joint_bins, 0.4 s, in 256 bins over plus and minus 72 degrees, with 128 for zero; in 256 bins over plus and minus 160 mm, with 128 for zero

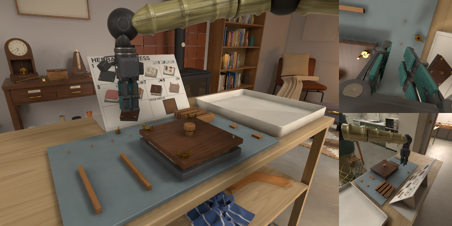R joints 104 36 65 76 106 78 -15, 900 -248 953, -1 0 -100, 77 -63 -1, 26. Torso joints 639. Base. Camera 539 235 1140, 39 -86 -34, -91 -42 1

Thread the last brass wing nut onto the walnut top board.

122 121 133 109 127 131 51 59 128 128 128 128
